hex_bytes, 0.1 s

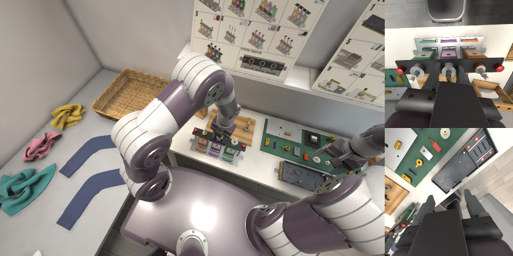R 523 604 194, -1 100 1, 59 1 -80, 74. L 131 668 344, 0 100 1, -83 -1 55, 41. Base. Camera 819, 0 86 51, 100 0 0

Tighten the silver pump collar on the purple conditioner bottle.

800800800800800800372800800800800800800825800800800
